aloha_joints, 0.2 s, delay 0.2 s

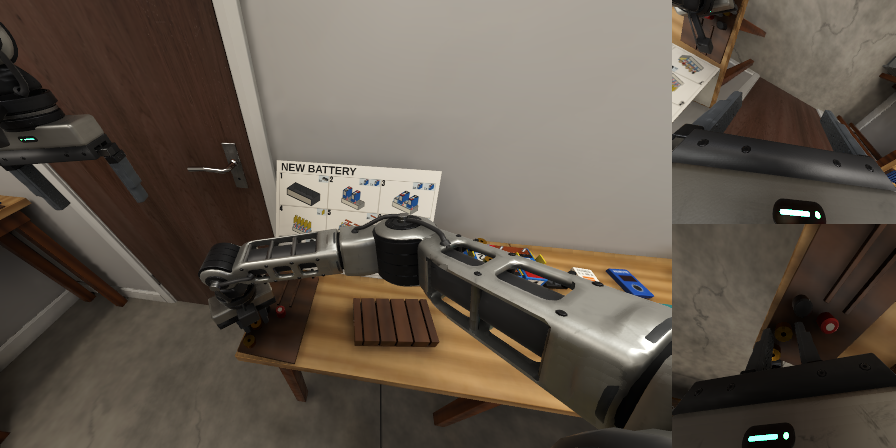R joints 67 -11 -96 67 -111 80 60, 377 127 31, 0 0 -100, 36 -93 0, 31. L joints 108 53 -94 83 -80 101 -149, 490 320 322, 0 0 -100, 0 100 0, 110. Torso joints 460. Base. Camera 122 -14 539, 73 -13 -67, -17 -98 0
[1.882, 0.920, -1.648, 1.446, -1.404, 1.762, -2.605, 1.00, 1.167, -0.183, -1.683, 1.177, -1.932, 1.396, 1.049, 0.28, 0.460, 0.000, 0.000, 0.000]

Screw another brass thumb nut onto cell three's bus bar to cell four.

[1.882, 0.919, -1.649, 1.446, -1.404, 1.762, -2.605, 1.00, 1.154, -0.190, -1.692, 1.157, -1.940, 1.381, 1.041, 0.28, 0.460, 0.000, 0.000, 0.000]
